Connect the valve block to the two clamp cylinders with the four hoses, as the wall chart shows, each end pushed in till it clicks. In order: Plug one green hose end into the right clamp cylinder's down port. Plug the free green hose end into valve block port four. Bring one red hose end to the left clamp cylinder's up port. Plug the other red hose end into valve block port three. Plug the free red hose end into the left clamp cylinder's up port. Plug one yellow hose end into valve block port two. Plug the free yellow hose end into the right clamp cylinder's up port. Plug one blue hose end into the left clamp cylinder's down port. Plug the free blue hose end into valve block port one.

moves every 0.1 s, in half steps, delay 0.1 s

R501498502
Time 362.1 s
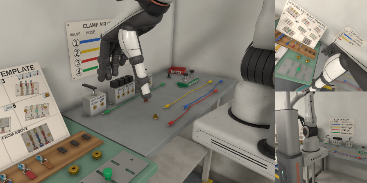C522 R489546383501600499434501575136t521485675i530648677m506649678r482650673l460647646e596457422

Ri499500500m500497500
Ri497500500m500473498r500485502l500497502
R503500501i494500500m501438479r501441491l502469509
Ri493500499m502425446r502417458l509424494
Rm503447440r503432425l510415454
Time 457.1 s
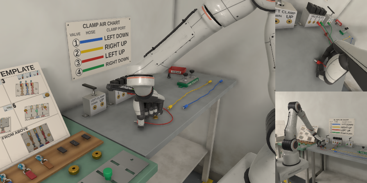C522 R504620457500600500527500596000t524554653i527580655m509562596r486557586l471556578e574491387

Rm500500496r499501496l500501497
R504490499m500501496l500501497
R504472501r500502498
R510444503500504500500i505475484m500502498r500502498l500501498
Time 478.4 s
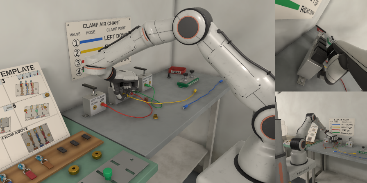C522 R486612511517596521565473571000t520553654i526581657m509564589r486561580l469559572e540516425

Rt500498499i500502499
Rt501495500i500504500m500499502r500499502l500499502
Rt502496501i499505500m500499508r500500505l501496504
Rt503497501i499503500m500497511r500497508l501498507
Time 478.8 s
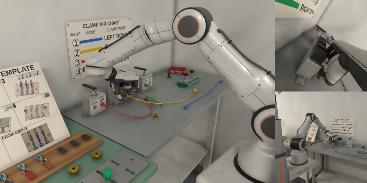C522 R486612511518596521565473571003t520550653i526584656m509564589r486561580l469559573e540516425

R504498501m500498510r500499504l501499505
Rm500500503r500496506l500500503
R504496499t501500500m499500503r500497505l500500502
Rm499500503l500500502
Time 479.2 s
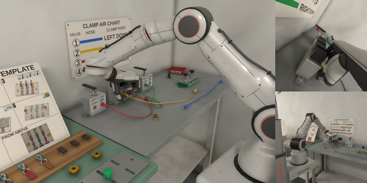C522 R487612511518596521565473571006t523547654i525587656m509561601r486558588l469556579e540515425

R502498499m500500503r500500503l501500502
Rm500501503r500501502l501500502
R503490497i500499500l501500503
R507472489
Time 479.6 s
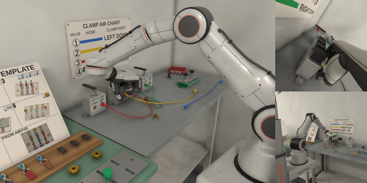C522 R487612511518596521565473571006t524547654i525587656m509561604r486557593l470556582e540515425

R525458487499504503500t501496500i500503500
R554452490494508506500
R579454496490512508500
R595456499489516510500
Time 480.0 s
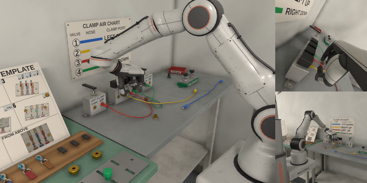C522 R494603508515597517568477569011t525543654i525590656m509562605r486557594l470556584e546509422

R602460503489520510500
R604466508491524510500
R603476517492532507500
R605484529493540505500
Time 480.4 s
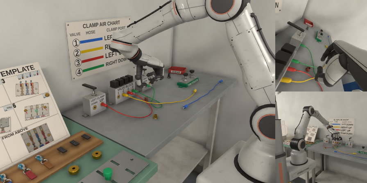C522 R515595509509599509580488559012t525543654i525590656m509562605r486557594l470556584e561499420

R602492539495546504500
R599498542497548503500
R602500543497550503500
R600500544499550503500
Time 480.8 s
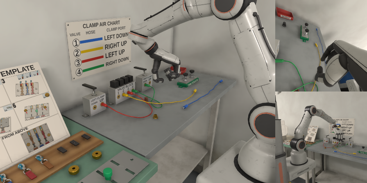C522 R537594517506600503595493529012t525543654i525590656m509562605r486557594l470556584e567499425

R602500543499552504500
R602500543499550504500
R597506541499546503500
R590522539501544502500
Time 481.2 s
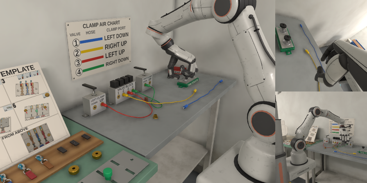C522 R558594526503600500600497491012t525543654i525590656m509562605r486557594l470556584e571502436

R576540531501538502500
R557554523501530502500
R539554514503520501500
R523542507503512501500
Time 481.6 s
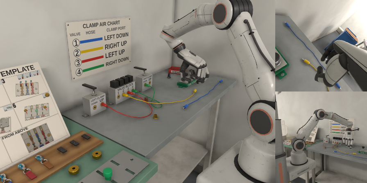C522 R573604533500600499594499465012t525543654i525590656m509562605r486557594l470556584e575508447

R513522502502506499500
R504510501
R500500500
hold
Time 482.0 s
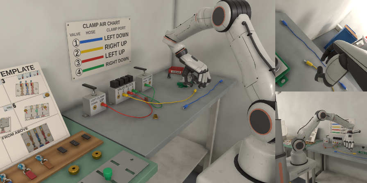C522 R575609534500600500592500461012t525543654i525590656m509562605r486557594l470556584e576511450

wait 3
R499498496
hold
hold
R499498498
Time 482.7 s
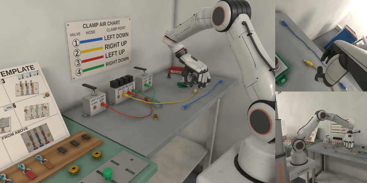C522 R575609534500600500592500462012t525543654i525590656m509562605r486557594l470556584e576511450

hold
R501500502
R505510513
R508524523
R510536528
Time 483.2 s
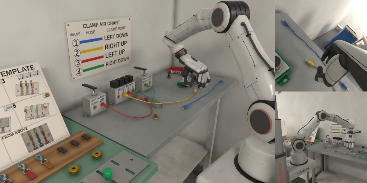C522 R575610536500600500592500462012t525543654i525590656m509562605r486557594l470556584e576512451

R509538526501498502500
R506534517
R505526507
R503512501
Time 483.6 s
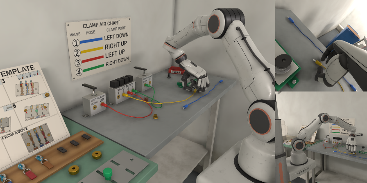C522 R577619541500600499593500462012t525543654i525590656m509562605r486557594l470556584e575517456

hold
hold
Rt500505500i500498501
Rt500507500i500496501
hold
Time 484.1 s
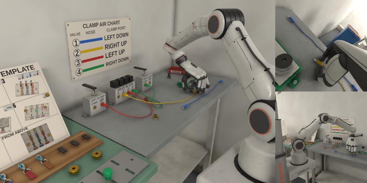C522 R577619541500600500593500462010t525544654i525590656m509562605r486557594l470556584e575518457

Ri500495500
Ri500495500
Rt499501500
Rt499502500i500496500
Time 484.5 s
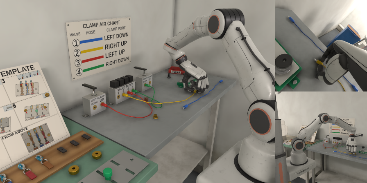C522 R577619541500600500593500462002t525550654i525584656m509562605r486557594l470556584e575518457

Rt500503500i501496500
Rt501503498i501496498
Rt502514493i502487493m500500497r500501497l500500497
Rt503524486i504478486m500500495r500500496l501500496
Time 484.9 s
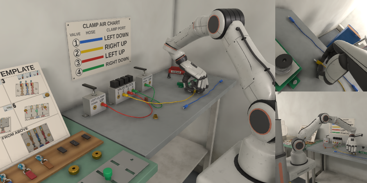C522 R577619541500600500593500462000t524551655i526582656m509562605r486557594l470556584e575518457

Rt504527484i505476484r500500496l501501496
Rt504528485i505475485m500500495r500500496l501501496
Rm500500496r500500496
Rm500500496r500501496l500501497
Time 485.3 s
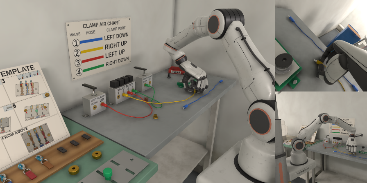C522 R577620541500600500593500462000t524554653i527580655m509562599r486557589l470557579e575518457

Ri505475484m500500496r500501496l500501497
Rm500500496r500501496l500501497
R499496498m500500496r499501496l500501497
R499482498t506527484m500501496r499501497l500501497
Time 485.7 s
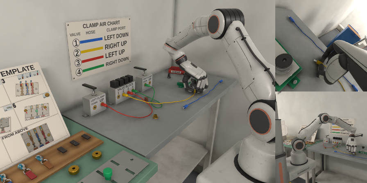C522 R577620541500600500593500462000t523554653i526580655m509562594r486558583l470558575e575518457

R497464497501494502500
R487452494502480506500m500502498r500502498
R477446489503468509500
R472440486503460514500
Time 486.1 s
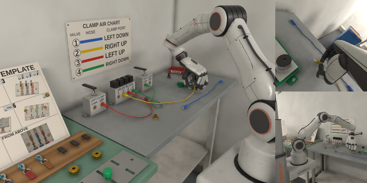C522 R574612540497600500596503472000t524554653i526580655m509564589r486560580l469559572e576511450

R470436487501454515500
R464438489499452515500
R459444493499454515500
R453450499497454516500
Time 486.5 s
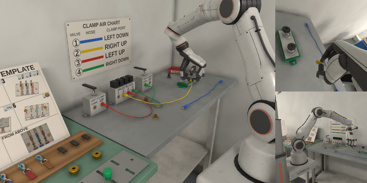C522 R568600538487599499599513502000t524554653i526580655m509564589r486560580l469559572e579503440

R448458503497454516500
R439468508496454514500
R433478515494454515500
R436494516492456513500
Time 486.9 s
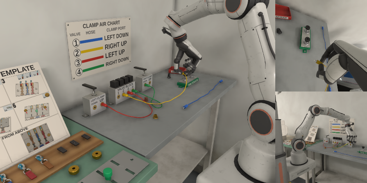C522 R555591539478597489590524535000t524554653i526580655m509564589r486560580l469559572e580500435

R442510516492458513500
R450526513492460513500
R456536509491462511500
R464542506493464511500
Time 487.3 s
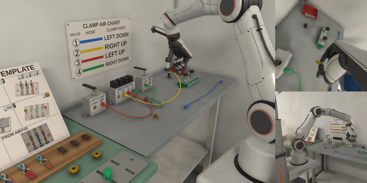C522 R542593541476594475572535560000t524554653i526580655m509564589r486560580l469559572e577503439

R470544506495470510500
R480540503494476508500
R488528502496484506500
R496512501499494503500
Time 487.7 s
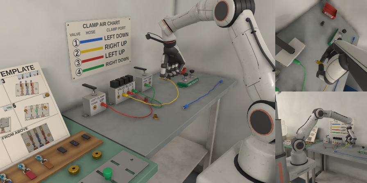C522 R535602542478590464553543573000t524554653i526580655m509564589r486560580l469559572e575507444

R500502500
hold
hold
R491512505500508500500
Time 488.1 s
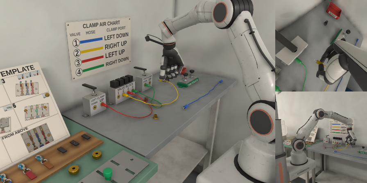C522 R534604542478590462550544575000t524554653i526580655m509564589r486560580l469559572e575508445

R478524516500518500500
R466534524500522500500
R463532528500522500500
R468522524500514500500
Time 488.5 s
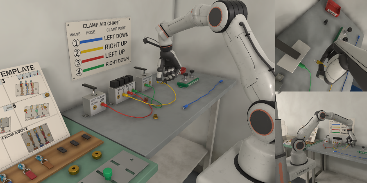C522 R530608546474590465558544569000t524554653i526580655m509564589r486560580l469559572e572512450

R475512519
R487502511
R496500501
hold
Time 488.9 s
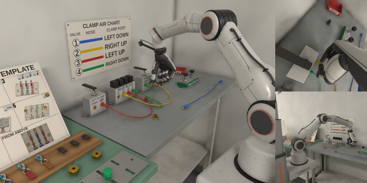C522 R524612550472590466562544565000t524554653i526580655m509564589r486560580l469559572e568519455

hold
R499496498500502500500
R497496499
R494498502
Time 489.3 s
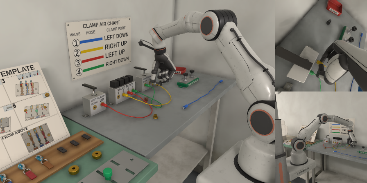C522 R524612550472590466563544564000t524554653i526580655m509564589r486560580l469559572e568519455

R491498505
R490498508
R488498508
R484496510
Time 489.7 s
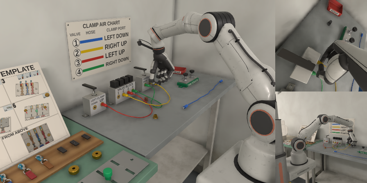C522 R522612552472590466563544564000t524554653i526580655m509564589r486560580l469559572e567521456

R479494512
R477496512
R473494514
R476496510
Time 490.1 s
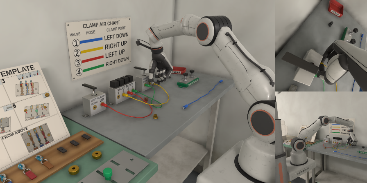C522 R520612554472590466563544564000t520555653i526581656m509564589r486560580l469559572e565524458

R481496507t510525485i506474483r499501499
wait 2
R482496504
R480496505
R479498505
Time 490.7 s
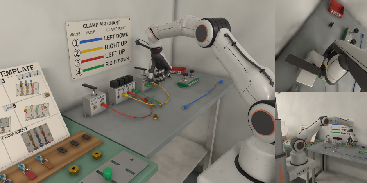C522 R519612555471590467564544563000t517556652i526581656m509564589r485561579l469559572e565526459

hold
R480498505
R486498503
hold
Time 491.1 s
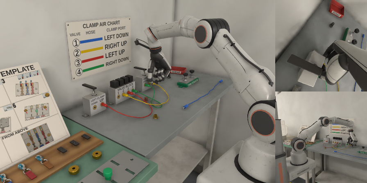C522 R518612555471590467564544563000t516555653i526580656m509564589r485561579l469559572e564526459

hold
R495498498t506513494i503486493
R504496492t500500501i500499500
R504498492t500499500i500501500
Rt499498499
Rt500498499i500501499
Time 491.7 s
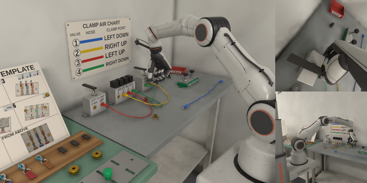C522 R518612555471590467563544564000t517554654i526582657m509564589r485561579l469559572e565525458

R502498495t500498500i500502500
Rt499496500i499503500
Rt499497500i499503500
R502496499t500498500m500500501r500500501l500500501
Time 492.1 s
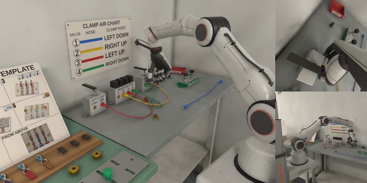C522 R519612554472590466563544564002t516551653i526585656m509564589r485561579l469559572e565524458

R511482501t504498501m500499507r501499502l499499502
R520466497502498499500t506496501i500501500m500497510r501497509l500497508
R533454478508494493500t506495501i500503500m500498511r501498506l500498505
R544452455513486489500t504496501m500500508r500499504l502498508
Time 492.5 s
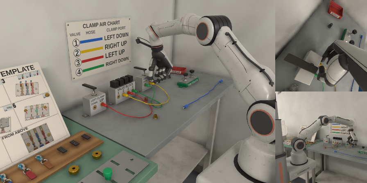C522 R521608554472590467563543565006t520547654i525587656m509562596r486559583l468557575e566523457

R548450437516480486500m500500503r499500503l502499506
R550456430518478485500m500500503l502499504
R551462427520470485500r500500503l500500502
R550468425519460487500t501500500r500500503l500500501
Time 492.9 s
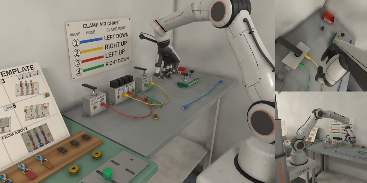C522 R533598541486596477555527579011t524543655i525590656m509561604r486558589l470555584e576500434

R545478434514454491500r500500503
R538490445511450494500r500500503
R532496453508450497500r500499502
R530498453506450498500
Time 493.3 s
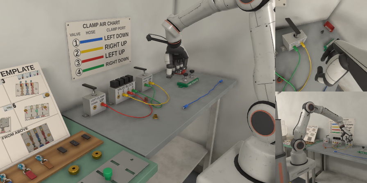C522 R542594530497599484529516595011t524543655i525590656m509561605r486558593l469555585e584492419

R531498455506450500500
R530498458505450502500
R529498460503452503500
R527500461503456503500
